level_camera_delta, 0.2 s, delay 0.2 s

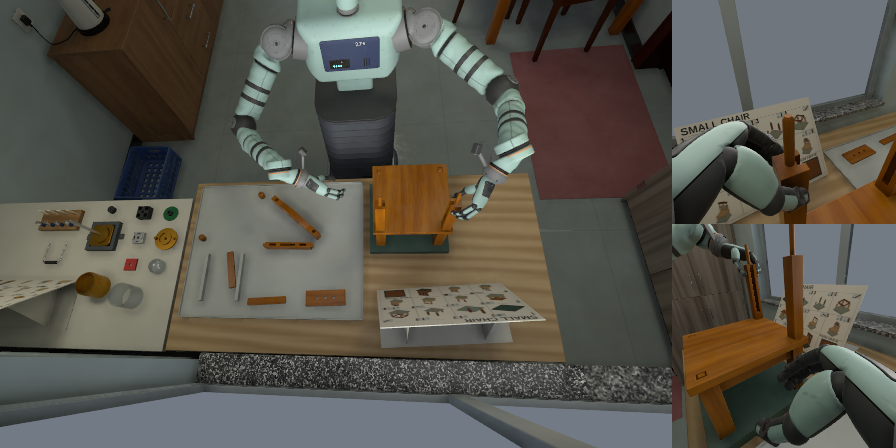R -118 1018 552, 64 66 39, 52 0 -85, 44, tips 13 11 104, 18 68 105, 4 68 105. L 223 895 398, -66 75 2, 4 0 100, 26, tips 13 -18 105, 17 -57 106, 4 -57 106. Base. Camera 2007, -11 92 37, 99 12 0

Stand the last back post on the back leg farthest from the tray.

R500500500500500500501t500500500i500500500m500500500 L500500500500500500519t500507500i500489500m500489500
